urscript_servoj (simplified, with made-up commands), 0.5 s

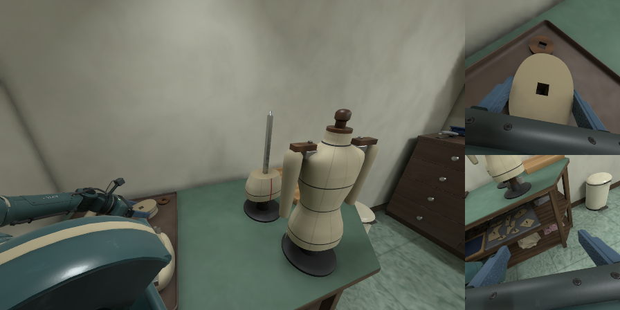R joints -23 20 44 126 -85 87 -53, 319 -315 810, 57 71 -42, 75 -66 -9, 110. L joints 82 123 -116 81 -22 34 -83, 213 710 755, 72 6 -70, 9 -100 0, 86. Torso joints 267. Base. Head 44 23. Camera 96 64 1231, 67 64 -39, 69 -72 0
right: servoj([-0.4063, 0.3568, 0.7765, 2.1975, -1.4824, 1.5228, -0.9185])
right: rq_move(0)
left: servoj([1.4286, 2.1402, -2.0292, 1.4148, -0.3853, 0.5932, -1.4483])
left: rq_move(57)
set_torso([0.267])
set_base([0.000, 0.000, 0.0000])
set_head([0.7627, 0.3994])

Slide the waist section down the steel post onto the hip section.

right: servoj([-0.4057, 0.3573, 0.7752, 2.1981, -1.4837, 1.5223, -0.9171])
left: servoj([1.3261, 2.1361, -1.8853, 1.4346, -0.4133, 0.6590, -1.3955])
left: rq_move(81)
set_base([0.000, 0.000, 0.0002])
